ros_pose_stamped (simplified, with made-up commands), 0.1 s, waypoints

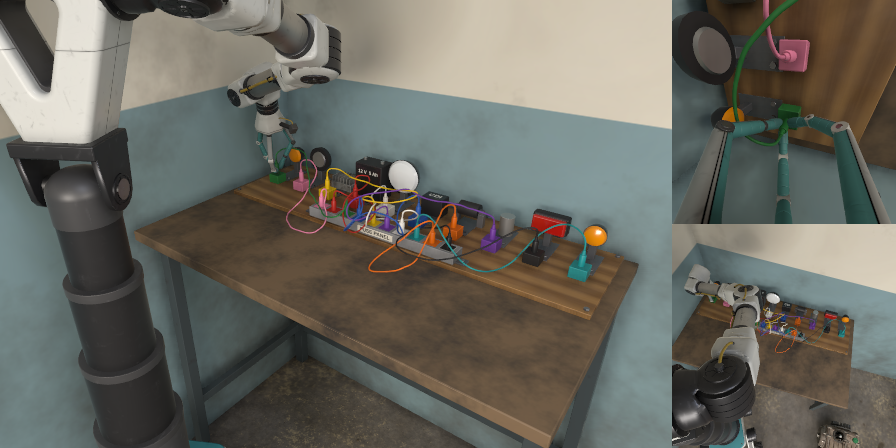R 752 -101 58, 34 2 -94, -53 83 -17, 6, tips 0 -8 197, 9 6 197, -8 3 198. Base. Camera -655 -488 608, 88 13 -46, 14 -99 -1
pose: {position: {x: 0.7516, y: -0.1014, z: 0.0582}, orientation: {x: -0.290, y: 0.941, z: -0.040, w: 0.168}}
gripper: {position: 0.0061}
thumb: {thumb_x: 0.0000, thumb_y: -0.0084, thumb_z: 0.1972}
index: {index_x: 0.0089, index_y: 0.0064, index_z: 0.1974}
middle: {middle_x: -0.0085, middle_y: 0.0032, middle_z: 0.1978}
base: {forward: 0.0000, left: 0.0000, turn_left: 0.000}

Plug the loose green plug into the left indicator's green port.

pose: {position: {x: 0.7497, y: -0.1027, z: 0.0464}, orientation: {x: -0.290, y: 0.942, z: -0.039, w: 0.165}}
gripper: {position: 0.0331}
thumb: {thumb_x: 0.0000, thumb_y: 0.0156, thumb_z: 0.1872}
index: {index_x: -0.0216, index_y: -0.0126, index_z: 0.1814}
middle: {middle_x: 0.0240, middle_y: -0.0137, middle_z: 0.1808}
base: {forward: -0.0003, left: -0.0001, turn_left: 0.000}
